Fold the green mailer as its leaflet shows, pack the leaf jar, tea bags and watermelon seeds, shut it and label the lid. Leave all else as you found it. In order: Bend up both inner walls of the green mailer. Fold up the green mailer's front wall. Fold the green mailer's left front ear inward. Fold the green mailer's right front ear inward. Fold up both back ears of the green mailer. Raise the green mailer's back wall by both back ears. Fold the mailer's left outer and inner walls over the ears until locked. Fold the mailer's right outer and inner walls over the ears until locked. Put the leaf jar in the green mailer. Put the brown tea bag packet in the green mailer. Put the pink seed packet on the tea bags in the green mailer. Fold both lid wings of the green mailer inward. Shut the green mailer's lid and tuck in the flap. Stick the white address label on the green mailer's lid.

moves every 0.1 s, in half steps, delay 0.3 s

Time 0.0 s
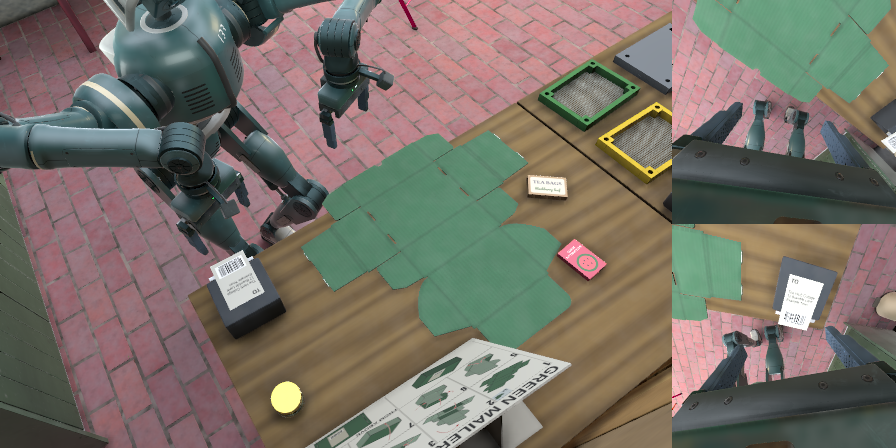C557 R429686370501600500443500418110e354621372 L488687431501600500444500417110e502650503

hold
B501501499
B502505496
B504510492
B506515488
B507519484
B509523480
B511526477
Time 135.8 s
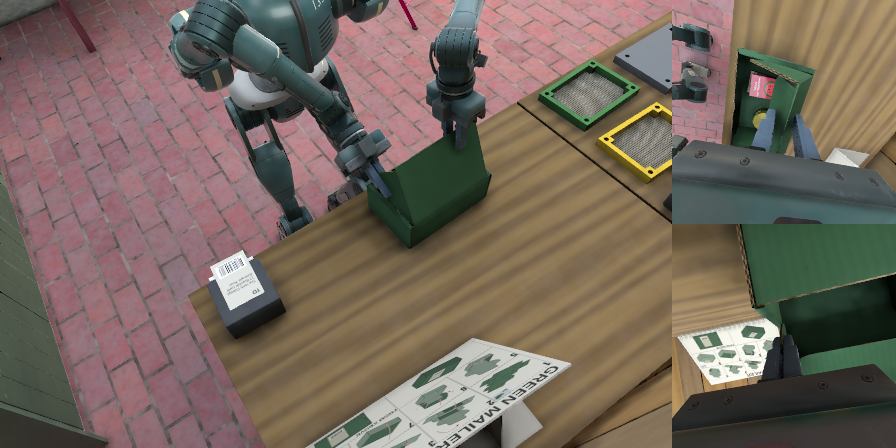C557 R508709400551548429581501559002e437622431 L542692419510599487559484421025e558637497

hold
R501502502502498499516
hold
hold
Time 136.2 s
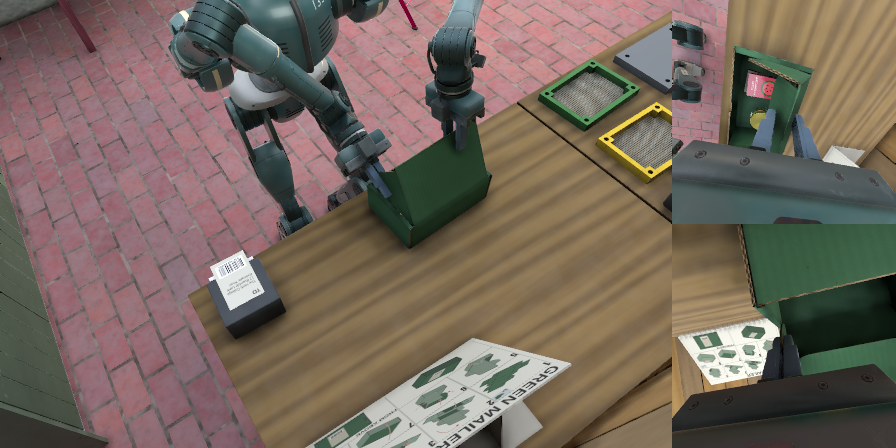C557 R508709400551548429581502559002e437622431 L542692418510598486558483421025e558637498

hold
R500500500502500499500
R490500512508500503500e481498490
R480500527512500508500e468496484
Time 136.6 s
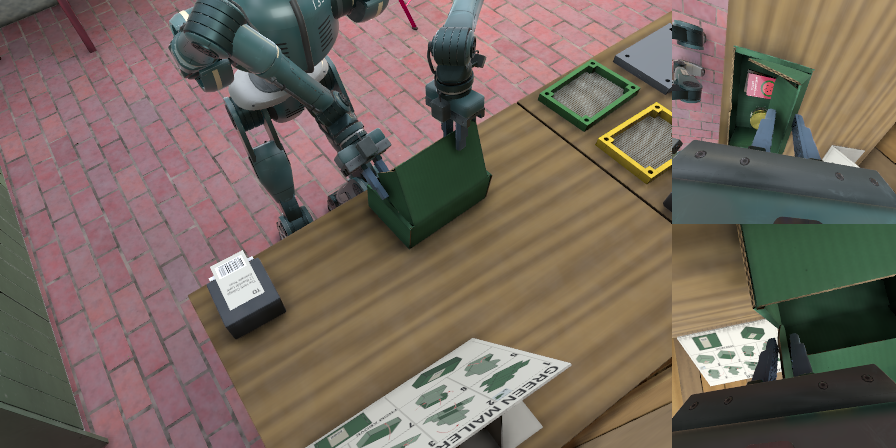C557 R508710401552549430580501560018e436622430 L542692418510598486558483421025e558637498

R474500533515500511500e463496482
R471502526515500511500e457500478
R451494491e423514455
R428488457504500500520e381534436 L502506499499500498500
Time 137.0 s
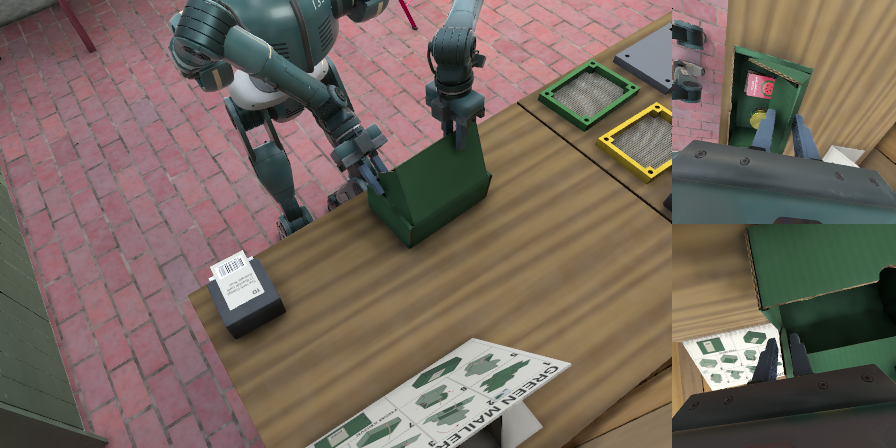C557 R504710405549556434580500560018e431621428 L542692418510598486558483421025e558637498

R418490448516502492500e343554432 L496512506490500491500e505488518
R416494455532506483500e323570446 L491520514479498484500e510480532
R411494459539508479500 L486528520472498478500
R402496456539508479500 L485532523470500477500
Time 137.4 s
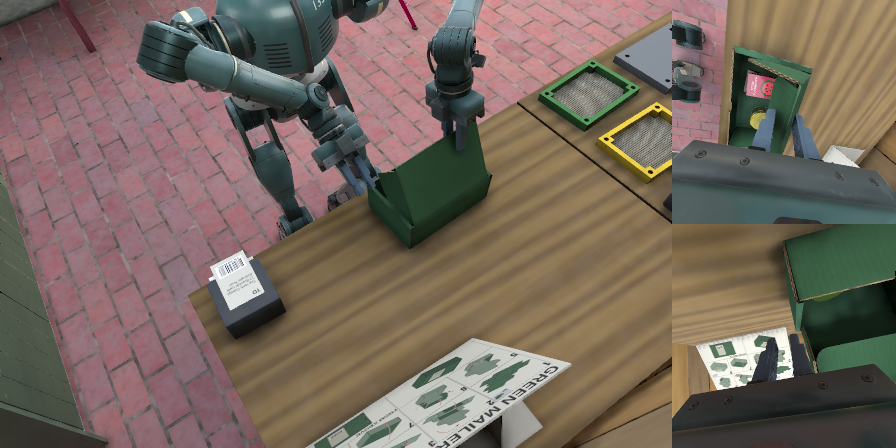C557 R491708400549562439580495559027e407628416 L542692419513598483558479421025e559636499

R397496454539508479500e323584529 L486534525470500477500
R395496455541508478500e332616543 L485536523471500479503
R392498453541508478500e355624558 L486538520473500480500
R395496455540508476500e390610566 L488538520476500481500
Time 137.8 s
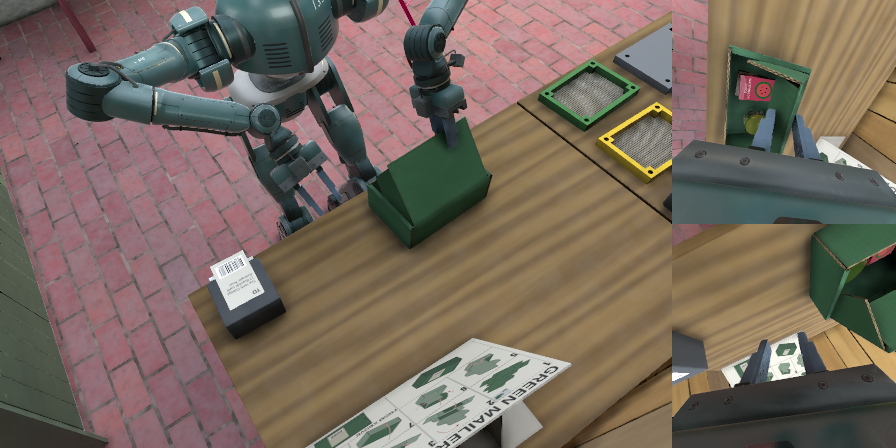C557 R471707392556569455580467549038e370642416 L539697423528588462552453429025e561632507

R393496455541508478500 L489538517479500484500
R394496457541506478500 L491538514482500487510
R398494458540506476500 L491528514503500503500
R397494456540506476500 L491516514528498522517
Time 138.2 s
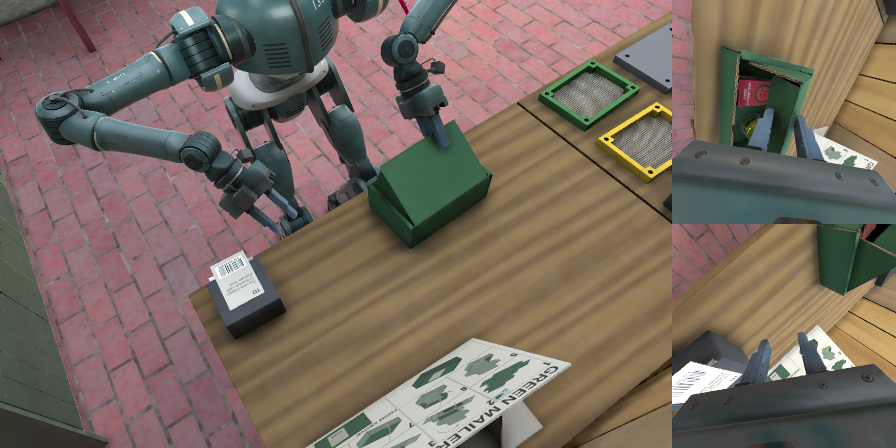C557 R448706382566570472575441530038e344665429 L536704427540575447544434440030e561632507

R401492459539506479500 L491506514536498527500
R403494460539506479500 L489506515533500526520
R421496468537506479500 L485512516530502523500
R448496477531506482500 L483516517524500519510e500508496
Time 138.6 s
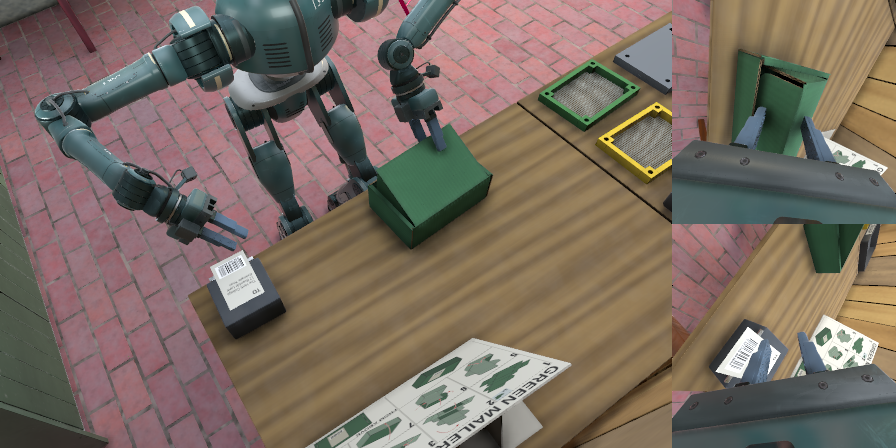C557 R426704372576564488565424506038e337672438 L534708431532584457550446432057e561633507

R471498485523504487500 L487520518522500517500e499508492
R484498491514502492500 L491522514521500516500e503514490
R492498497507502495500 L494522511520500514500
L495522508520500514500
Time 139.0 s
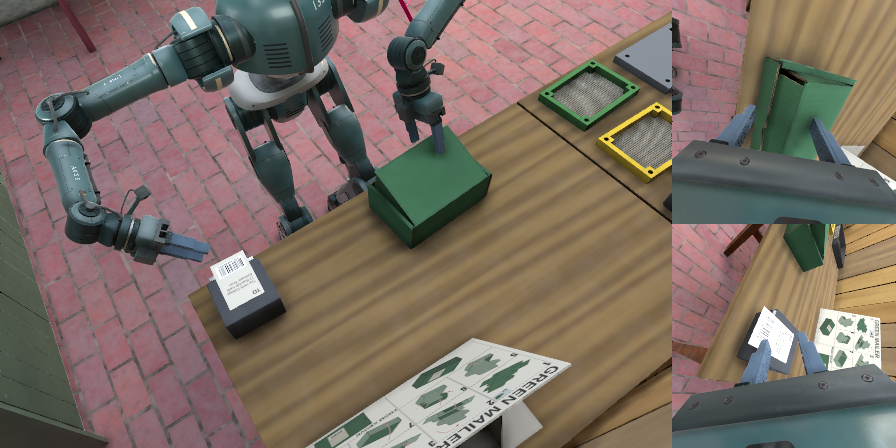C557 R413704367584555498554417485038e338672437 L531711434519594473556467424076e562635506

L496520506520500514500
L497520503518500514500
L498520501512500508500
L500518500
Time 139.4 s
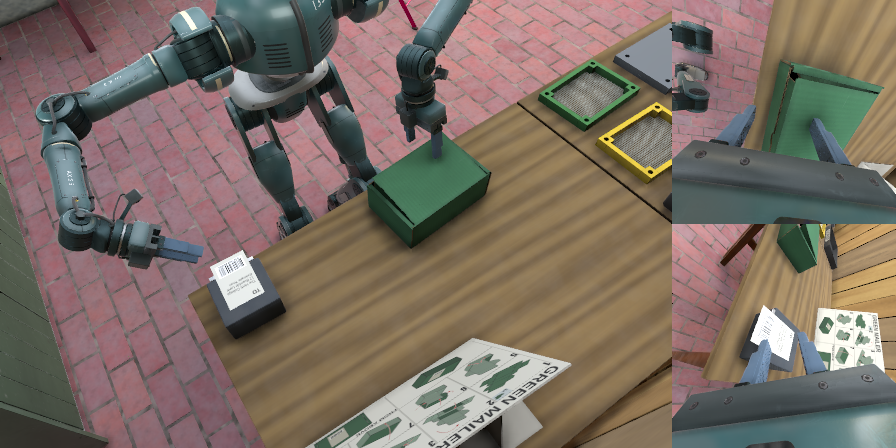C557 R412703366585553499552417482038e338672437 L529715436509599488559485421076e563639503

L500512500
hold
hold
hold
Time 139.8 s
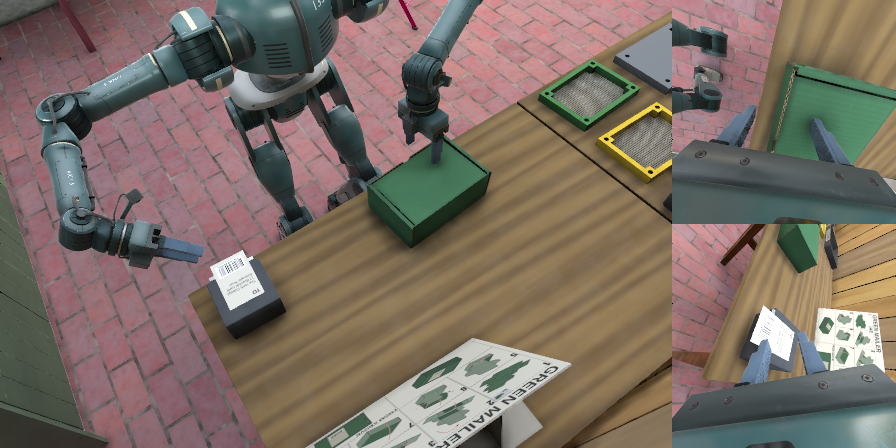C557 R412703366585553499552417482038e338672437 L529717436506600492559491420076e563641502

R482516513500500483500 L503476497495500515500
R464530529499502464500 L508446493489502528460
R460540535500502455500 L525430475486502531460
R472544528498502456500 L542432458485502529460
R502544506498502460500 L554448445485500529463
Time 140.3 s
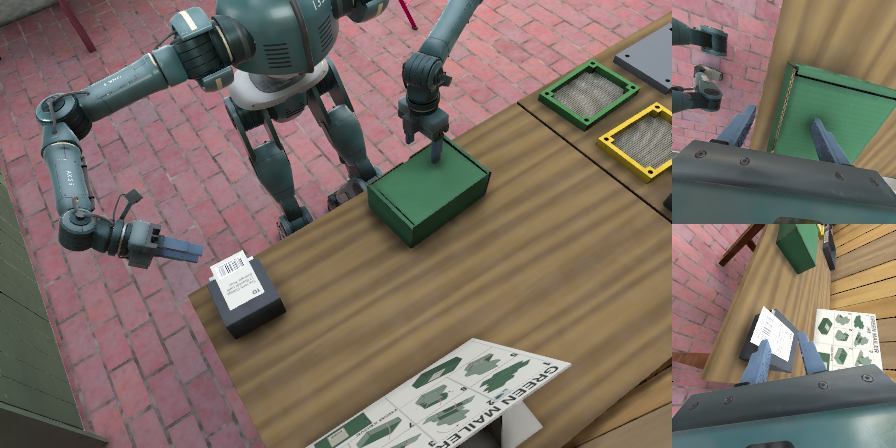C557 R410706368589546499545413482038e335675441 L530714436499599490560493420076e566642507

R531538486499502464500 L559458441484500530500e511526502
R553524476498502479500 L552470450484502530500
R556512474500502494488e530494456 L538478464487502527500e507516502
R546504485 L521488481492500518500e506522500
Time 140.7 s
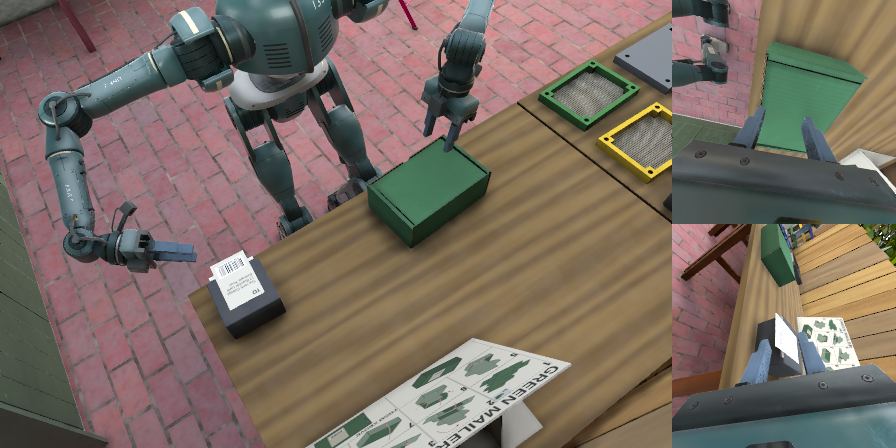C557 R407715372599517497516403482038e337675438 L539701427477595479560497420043e570647511

R532504494500500500467 Le504514500
R518500497
hold
hold
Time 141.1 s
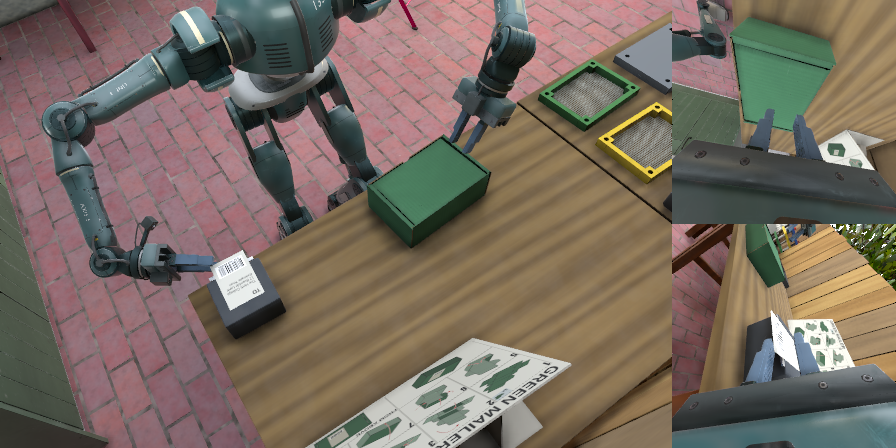C557 R417718368599511497510402482022e342674432 L546697420462588472560501420028e571651510

hold
hold
R500490500
R501474502
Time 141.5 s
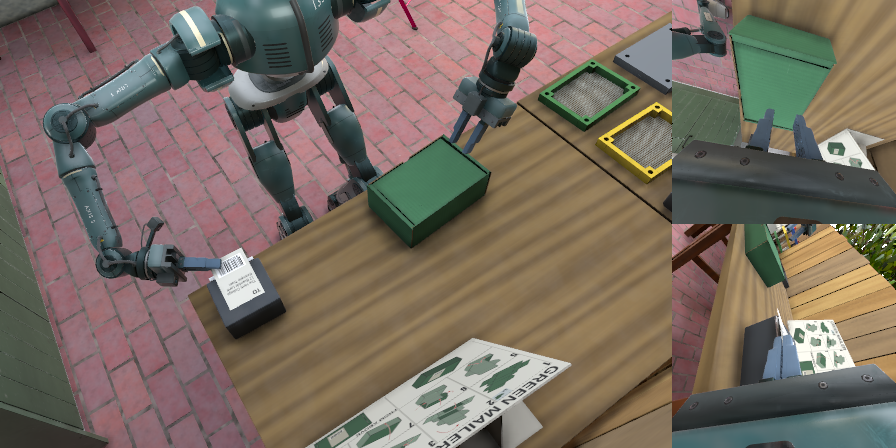C557 R419718368599511497510402482000e342674431 L546697421462588472560500420028e571651511

R504450509
R513430518
R541428529503500501500
R571436539506498504500
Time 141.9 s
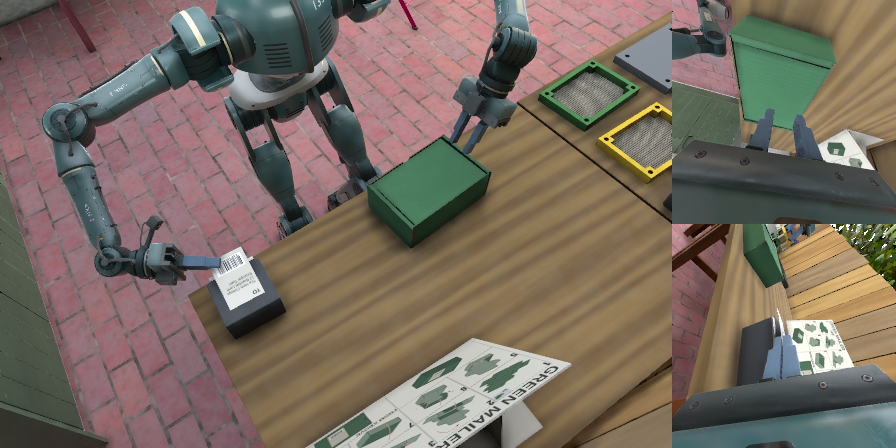C557 R419714369599511497510402482000e340673434 L546697420462588472560500420028e571651511

R591450542511496506500
R599464541514496509500
R603470540514496509500
R601472540514496509500
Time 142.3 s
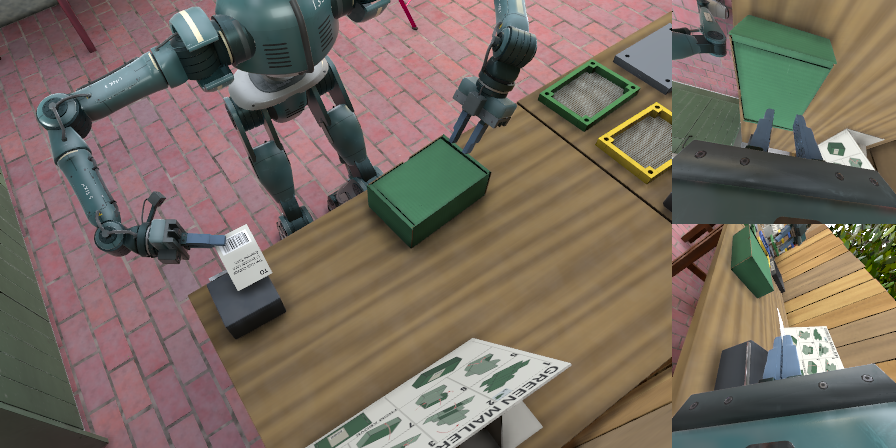C557 R430699375599513497512403480000e337673438 L546697421462588472560500420028e571651511

R603472540516496509500
R604474542517496511500
R603480540517496511500e549470449
R604484542516496509500
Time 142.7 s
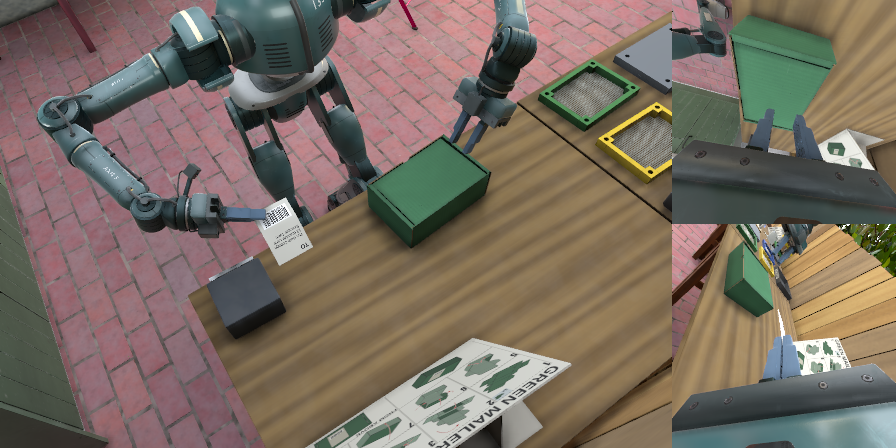C557 R452693384598520502520407470000e343671431 L546697421462588472560500420028e571651510

R606490541514496509500
R606496541515496511500
R606500541517496511500
R606504541516498509500
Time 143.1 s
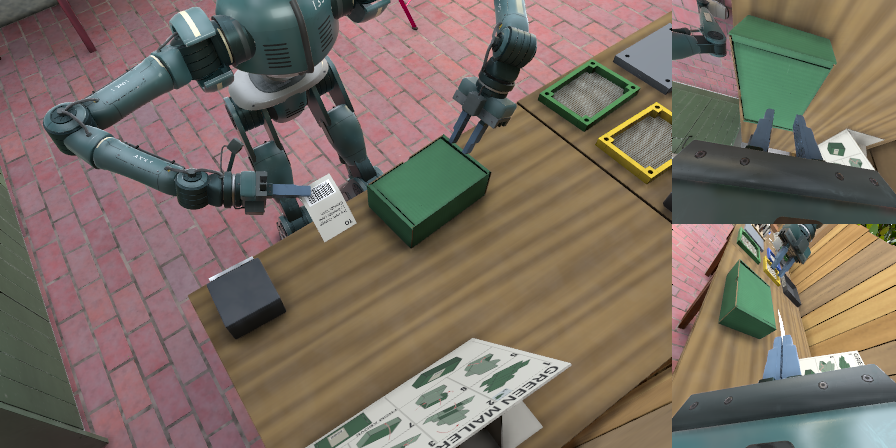C557 R474689393596526508527413460000e356664419 L546697421462588472560500420028e571651510

R606506543516498509500
R606506543514496509500
R606506543514496509500
R603504540514496509500
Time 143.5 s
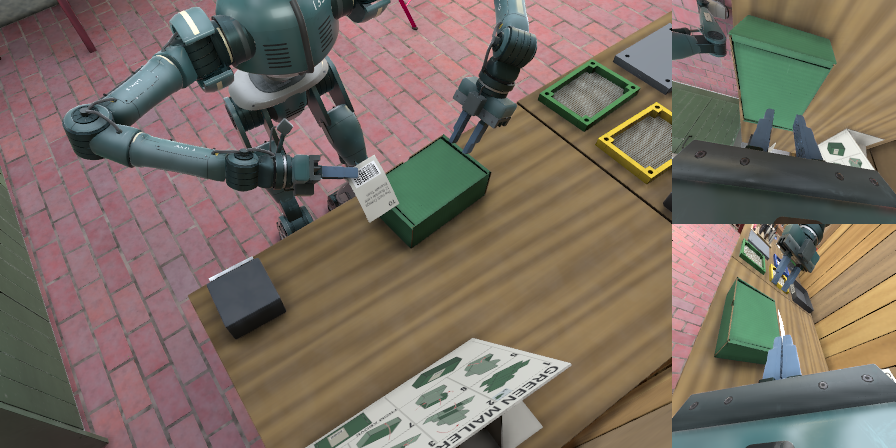C557 R497689401594532513534420451000e376656409 L546697420462588472560500420028e571651510

R582504531
R561504524503500501500
R530502512
hold
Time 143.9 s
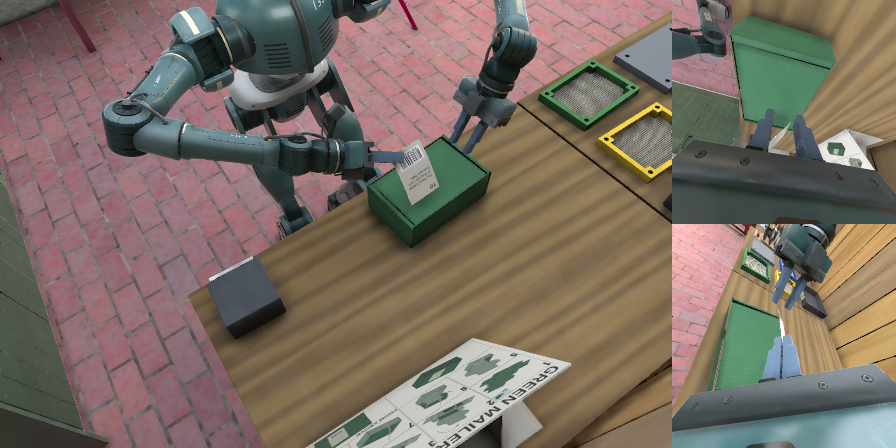C557 R519690410591537520541428444000e398650405 L546697421462588472560500420028e571651510

hold
hold
R500522489
R500542483
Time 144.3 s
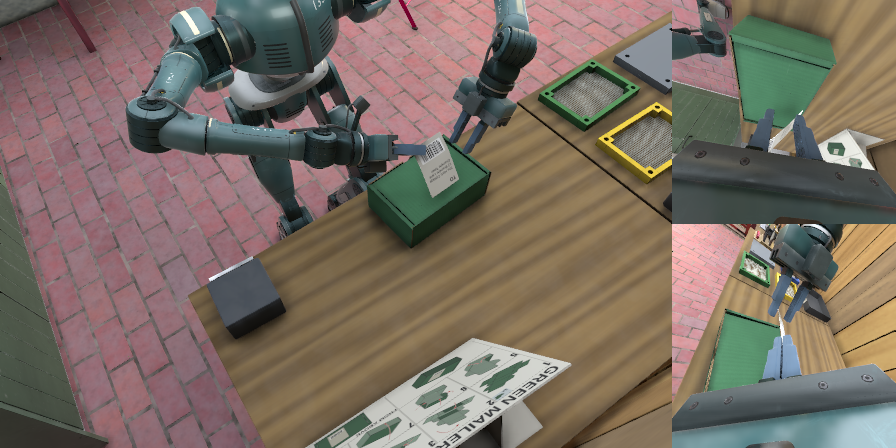C557 R525690412591537519541428444000e402650405 L546697421462588472560500420028e571651510

R492544497
R483536517
R480536527
R481540524 L494502496
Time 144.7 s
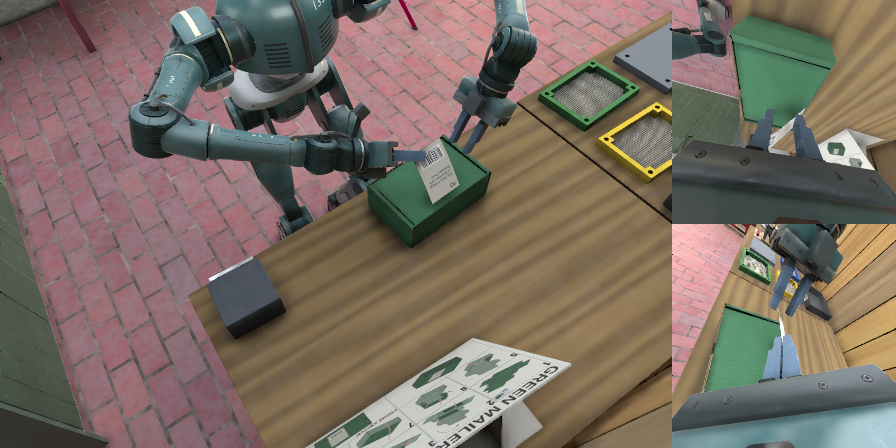C557 R525696410591537519541428444000e402655404 L546697420462588472560500420028e571651511

R487540518 L471512479
R490540512 L446520459
R494538507 L434530450
R495532504 L435538454
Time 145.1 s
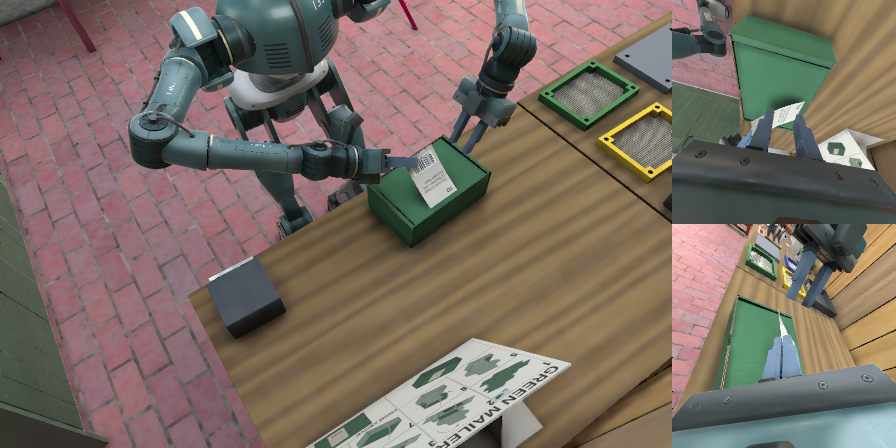C557 R521704416591537519541428444000e399660403 L545698420462588472560500420028e570651509

R499518503 L450556465e480514458
L467568476
L485556489
L496532495
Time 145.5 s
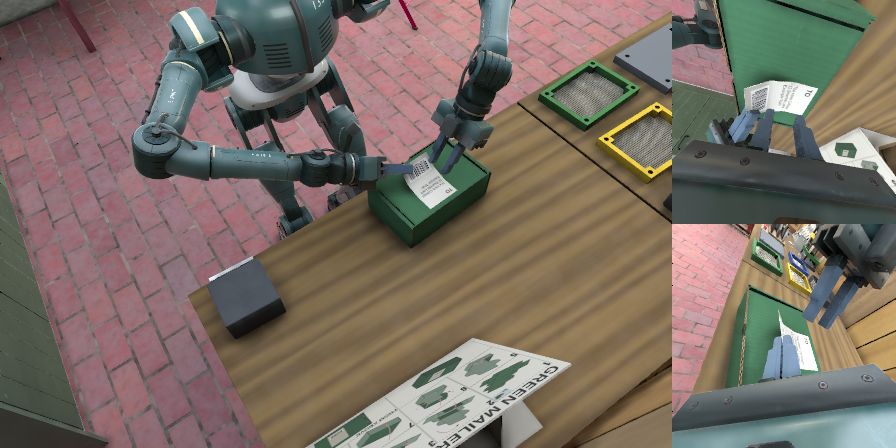C557 R520711417591537520541428444000e399666403 L531705410462588473559501420028e565653498

R500500500 L500516500
L500516500
hold
hold
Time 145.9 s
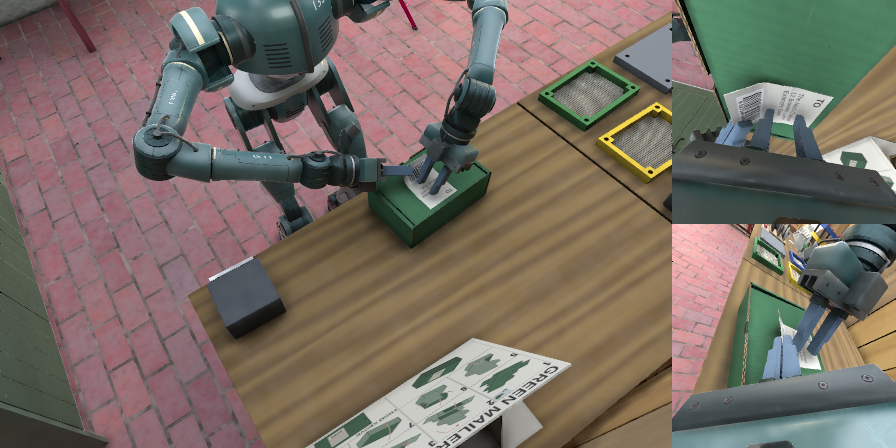C557 R520712417591537520541428444000e399666403 L528714408462588472560501420029e565657496

hold
hold
R500500500500500500500
hold
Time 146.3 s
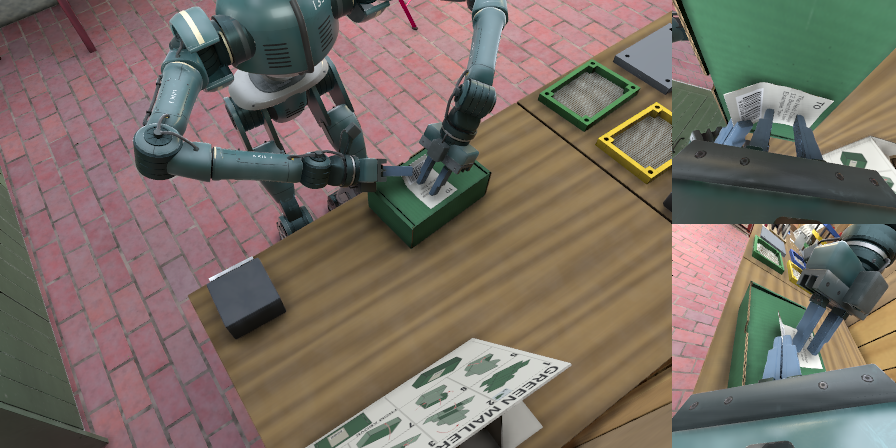C557 R520712417591538519542428444000e399665403 L528714408462588472560501420029e565657496

hold
hold
R500498500499500498514
hold
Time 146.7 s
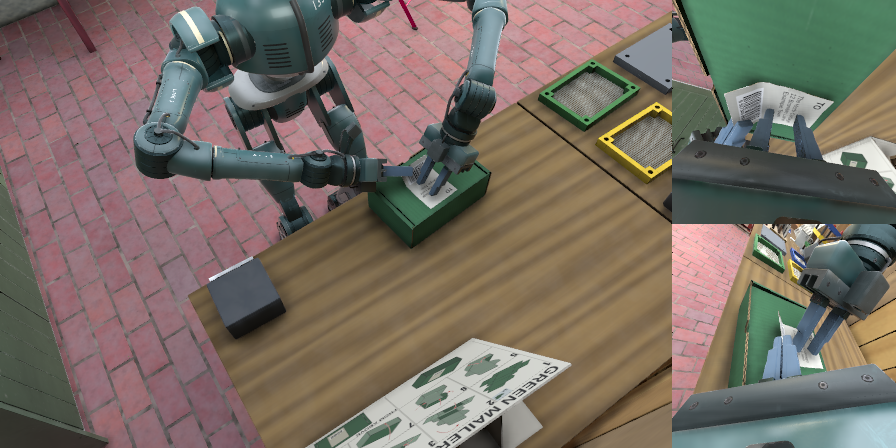C557 R520713417590538519542429444000e400665403 L528715408461588472560501420029e565657495

hold
hold
R497504497
R476490492502500499500
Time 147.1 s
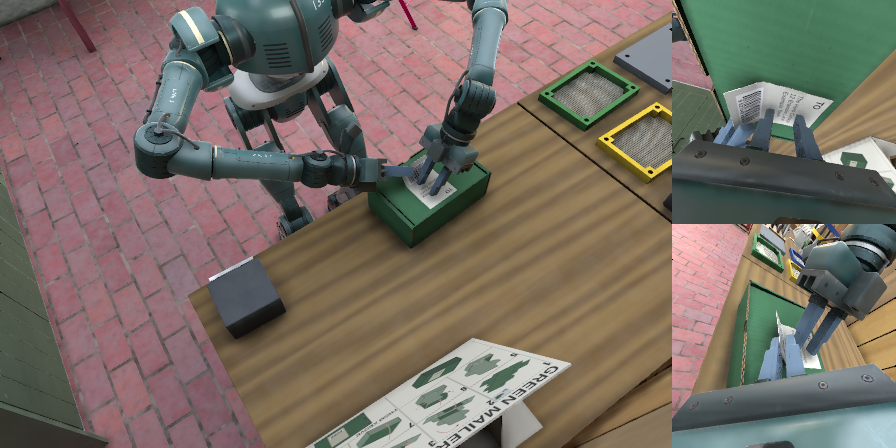C557 R520712417591538519542428444014e400665403 L528715408462588472560500420028e565657496

R448474488501500497540
R435462482499500498540
R436454478500500500540
R442448477 L499488503
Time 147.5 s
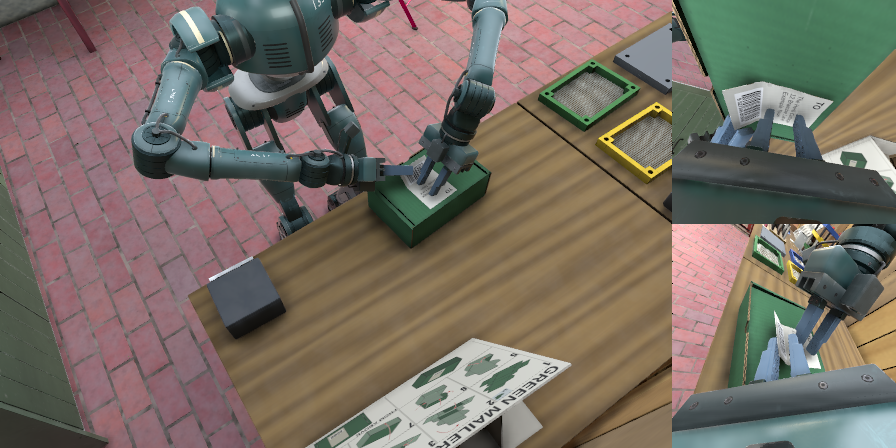C557 R516710417591537519541428444016e393664403 L528715408462588472560500420028e565657496

R446448478 L498460505
R465462486500498500500 L486448518
R485484495 L474464538
L476504537
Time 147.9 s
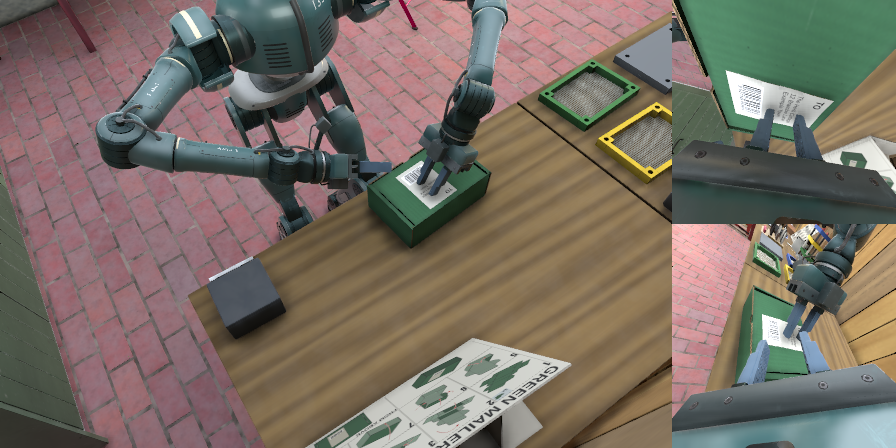C557 R503700412591537519541428444052e379657407 L528713408462588472560500420028e565655496

L484538525
L491544514
L496530506
L498518501
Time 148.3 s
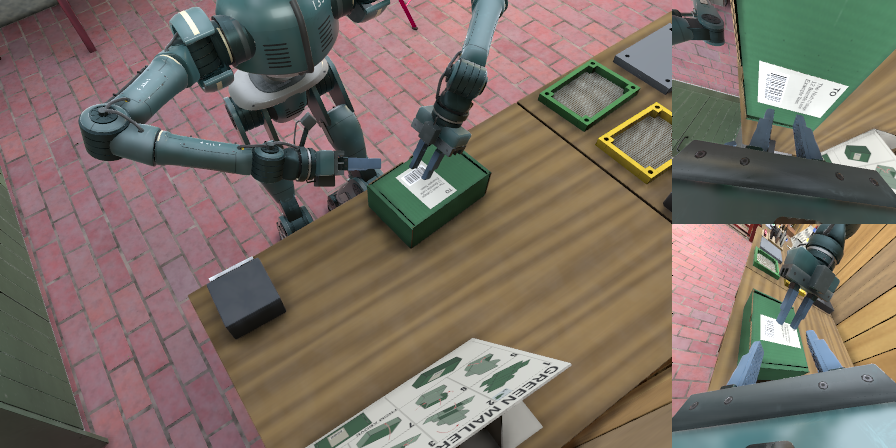C557 R500696411591537520541428444060e377656408 L524709414462588472560500420028e567653501

L500514500
hold
L502508499
hold
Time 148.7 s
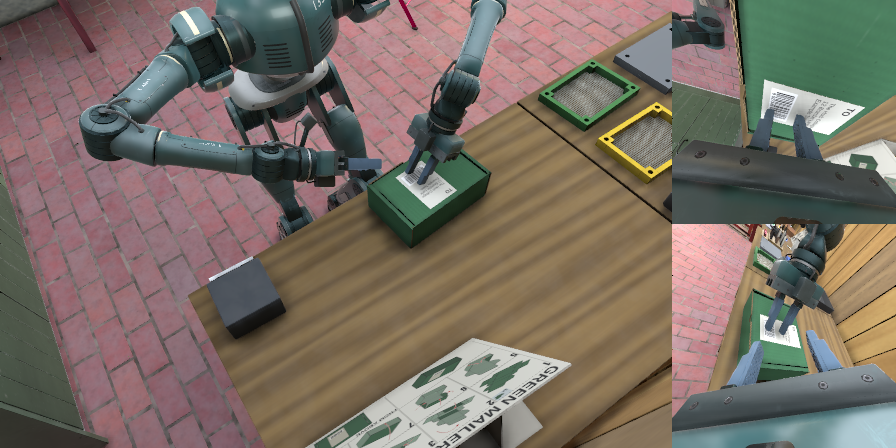C557 R500697411591537520541428444060e378656408 L523715415462588472560500420028e568655501

hold
R488490490500500500540 L508478505
R475480480500500500540 L518446514502500499540e504472522
R464470473500500500540 L530422533500500500540e513464544
R460468473500500500537 L542424553500500500540e519470561
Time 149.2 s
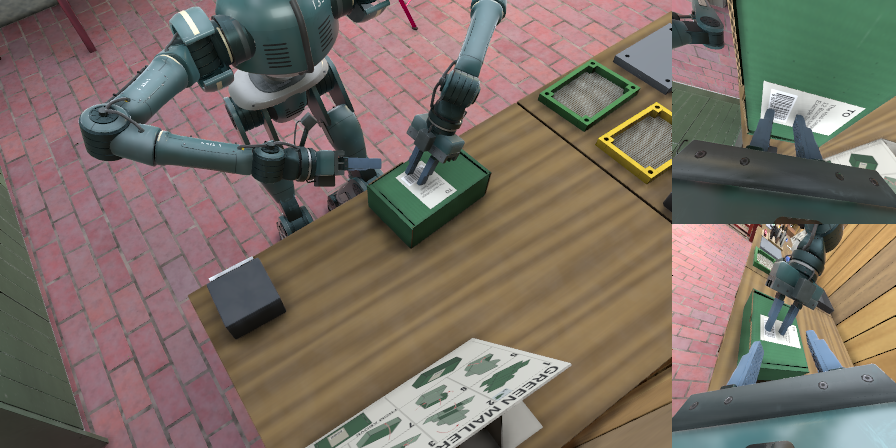C557 R499696411591537520541428444060e377656408 L523715415462588472559500420028e568655501

R461468470 L550430562500500500540
R461470472 L548438565500502500540
R468474478 L540450553500502500540
R476482483 L530464540500500500540
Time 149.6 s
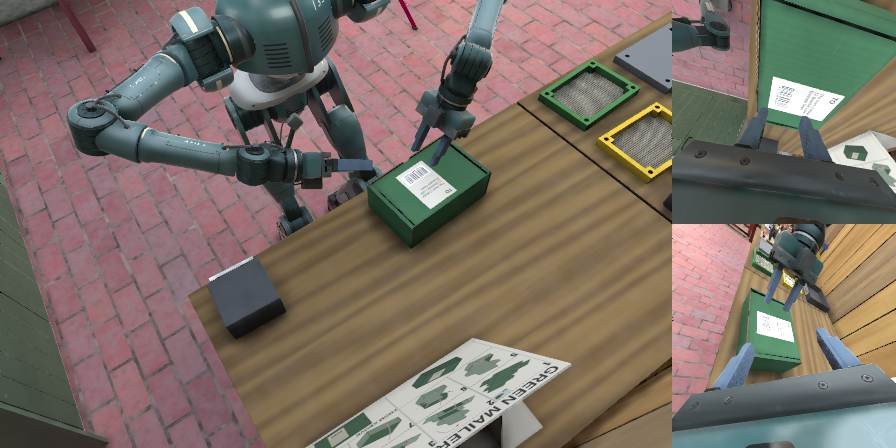C557 R492690405591537519541428444096e369654412 L530700424462588472560500420053e571649513

R488492490 L516482520503500501535
L505494507
R502500499
hold
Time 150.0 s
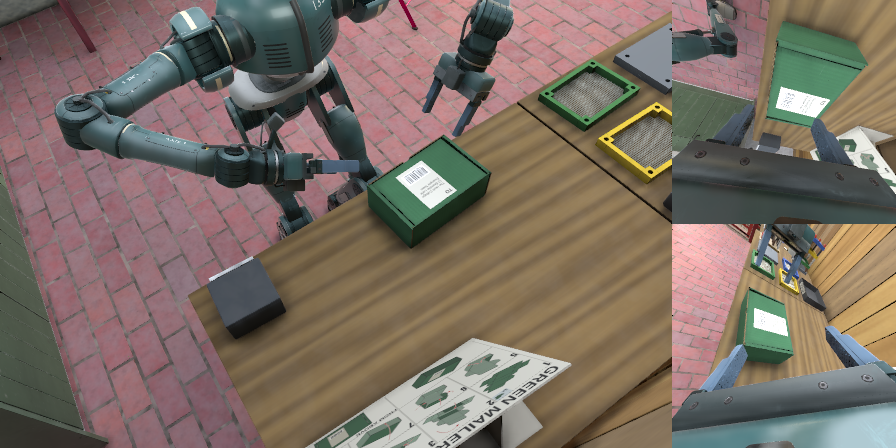C557 R486685400591536519541428444110e365654414 L538690434462588472560500420089e574648523

hold
hold
hold
hold
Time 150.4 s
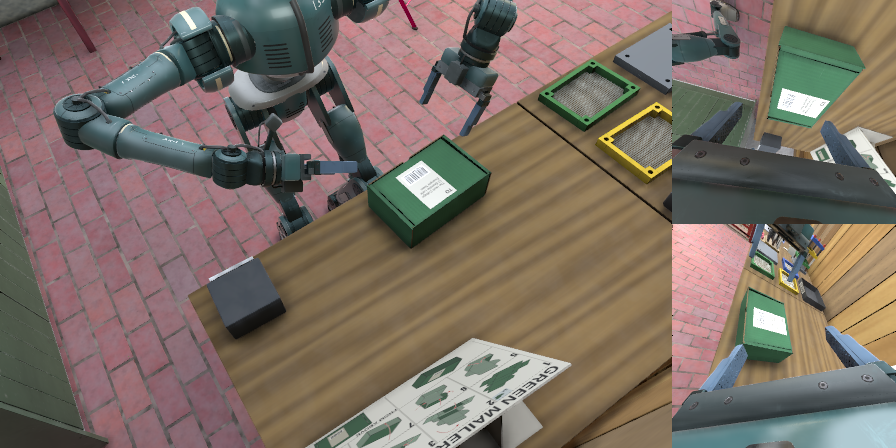C557 R486685400591537520541428444110e365654414 L538690434462588473559501419110e574648523

hold
hold
hold
hold
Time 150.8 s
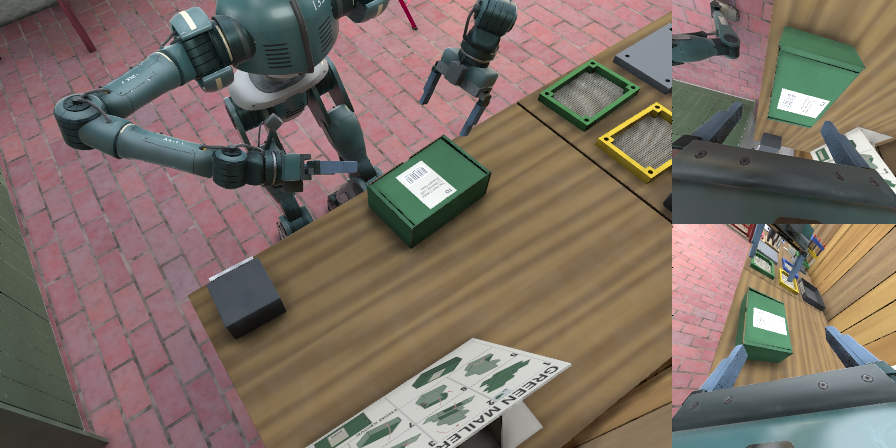C557 R486685400591537520541428444110e365654414 L538690434462588473559501420110e574648523

hold
hold
hold
hold
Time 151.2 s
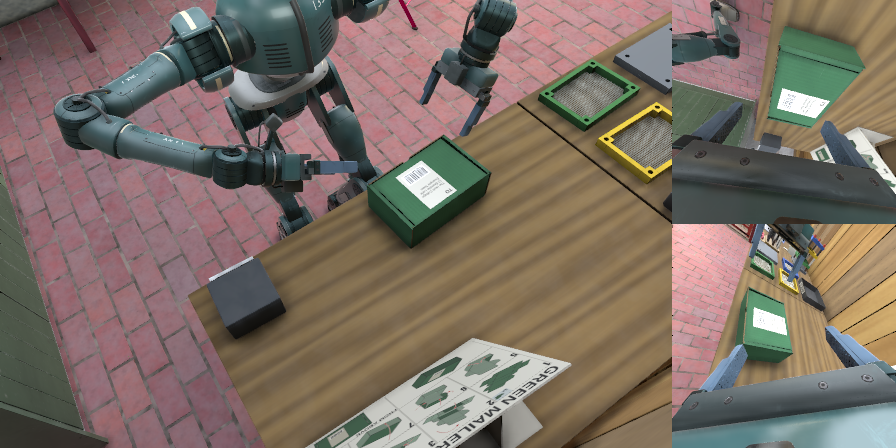C557 R486685400591537520541428444110e365654414 L538690434462588473559501420110e574648523

done
